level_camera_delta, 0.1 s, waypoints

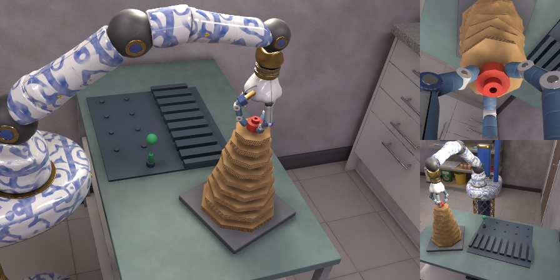R 207 766 1018, 1 100 1, -36 0 93, 36, tips 0 -23 146, 25 14 146, -23 13 147. Base. Camera 1091, 7 63 77, 99 -11 0

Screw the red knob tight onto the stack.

R499500499500530501486t500507497i488495496m511494495 B500500500
